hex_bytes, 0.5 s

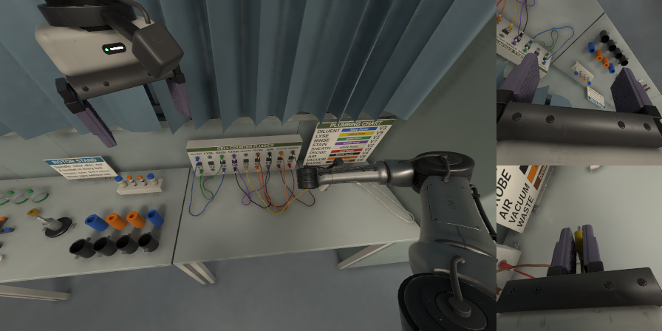R 335 563 440, 71 55 44, 51 1 -86, 12. L -143 128 207, 0 100 0, -76 0 -65, 94. Base. Camera 725, 0 74 67, 100 0 0

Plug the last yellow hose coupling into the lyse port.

669454424ACD84B660FF8800800800800800800000800800800
